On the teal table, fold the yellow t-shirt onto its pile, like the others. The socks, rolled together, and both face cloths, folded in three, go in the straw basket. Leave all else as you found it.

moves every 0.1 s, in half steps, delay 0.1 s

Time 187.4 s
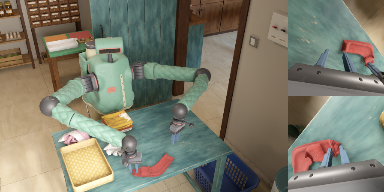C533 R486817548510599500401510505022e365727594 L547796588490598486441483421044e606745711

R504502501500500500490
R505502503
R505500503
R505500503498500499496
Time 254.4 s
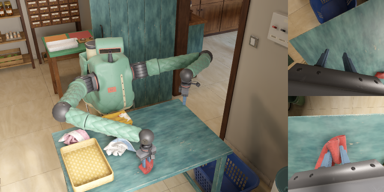C533 R503811554499600500419499441024e383735590 L572780674500600500480500402044e624744787

R488496495491502513500
R484496494486502518500
R483498490484500520497e547476507
R481496490483500523508e549480507
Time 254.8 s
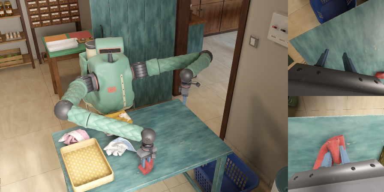C533 R501811553491599493419488442024e386732591 L572780674500600500480500402044e624744788

R481498488482500527500e551482508
R479500489482500527500
R481500488481500525500
R481502490481500525500
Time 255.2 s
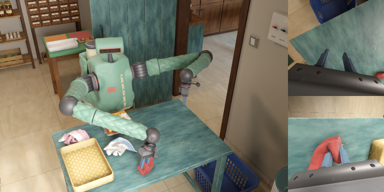C533 R498811551473595481423467445022e393726593 L572780674500600500480500402044e624744787

R484502492481500525500
R486502493483500525500
R488502495484500520500
R493504496489500515500
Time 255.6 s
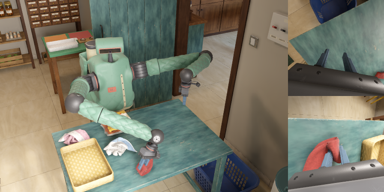C533 R494812549455584469432446451022e403723595 L572780674500600500480500402044e624744787

R493502498492500510500
R494502499
R496500501499500502500
hold
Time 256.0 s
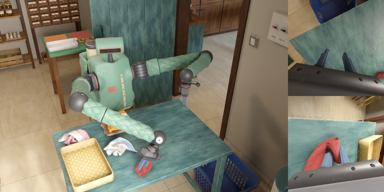C533 R494813548450579465435439454022e406722596 L572780674500600500480500402044e624744787

hold
hold
hold
R500498502507500488505
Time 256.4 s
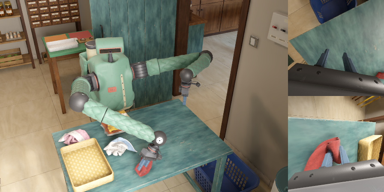C533 R494813548450579465436439454022e406722596 L572780674500600500480500402044e624744787

R503498505513500478511
R503498505515500476500
R503498505516500480509
R506500507514500482500
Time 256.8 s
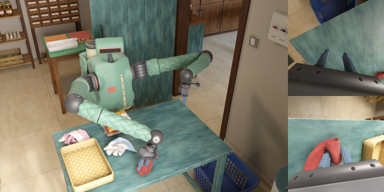C533 R495813549461588472429452449038e400724594 L572780674500600500480500402044e624744787

R508498506512500483506
R508498508511500485500
R506496509509500487505e499512496
R508494508506500490500e505512497
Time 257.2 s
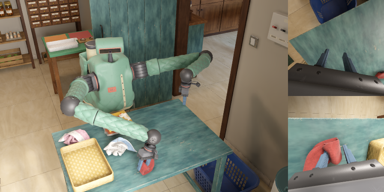C533 R497813550471594480424465446049e394727593 L572780674500600500480500402044e624744787

R511492510504500491503e507514496
R511494510506500492500
R511490510506500492500
R511490510506500490500
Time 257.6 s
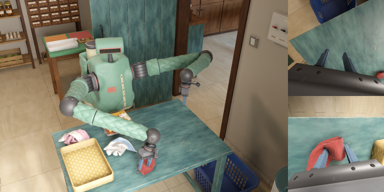C533 R499812552476596484422471444052e393728592 L572780674500600500480500402044e624744787

R511490510505500488503
R509492510508500490500
R511492510508500490500
R506494507
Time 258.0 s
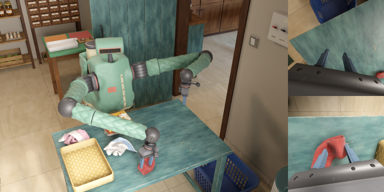C533 R502811554483598488420480443055e391729592 L572780674500600500480500402044e624744787

hold
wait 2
R499498502
R501498504500498498500
R504496507501494498500
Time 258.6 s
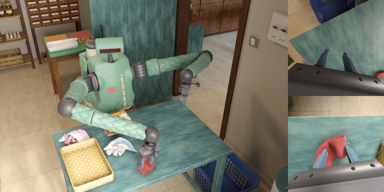C533 R503811554485598490420482443055e390730592 L572780674500600500480500402044e624744787

R506496509501492498500
R509496512501492498500
R510496514501490498500
R508496515503488495500
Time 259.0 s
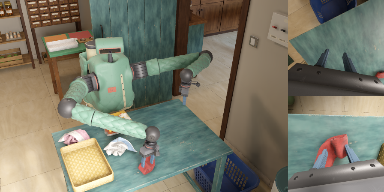C533 R504811556487599490422483439055e390730591 L572780674500600500480500402044e624744787

R506496515503486495500
R506496515503486497500
R508496517505484497503
R509498518505482495500
